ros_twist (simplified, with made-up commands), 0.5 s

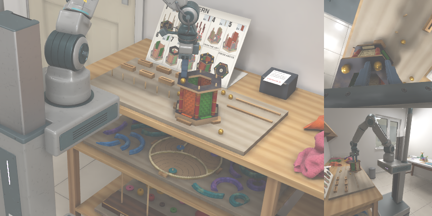R 471 -182 171, 0 0 -100, 87 49 0, 30. Base. Camera -1044 -1118 1027, 72 49 -50, 58 -81 5

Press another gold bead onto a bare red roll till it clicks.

twist: {linear: {x: 0.005, y: 0.004, z: 0.037}, angular: {x: 0.00, y: 0.00, z: 0.00}}
gripper: {position: 0.034}
cmd_vel: {linear: {x: 0.000, y: 0.000}, angular: {z: 0.000}}
